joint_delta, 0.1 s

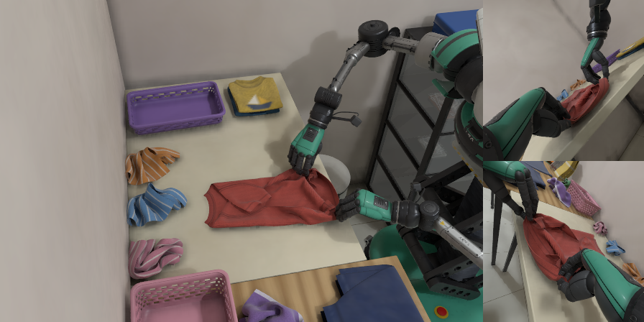R joints 86 62 -83 113 73 -45 9, 536 -141 781, 3 3 -100, 72 70 4, 1, tips 16 43 121, 21 59 124, 4 60 124, -13 58 122, -28 60 110. L joints 41 55 -67 131 -34 -41 84, 493 35 790, 61 -33 -72, -63 34 -70, 0, tips 15 -39 125, 20 -51 126, 4 -48 126, -13 -47 122, -27 -49 109. Torso joints 149. Base. Camera 921 792 1772, -14 -71 -69, -98 19 0

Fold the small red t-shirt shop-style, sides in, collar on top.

R499502500502500501500499t501506498i500493498m500498499r500499500l500498500 Lt502480493i499512495m501506497r500499500l500499499 B500500500
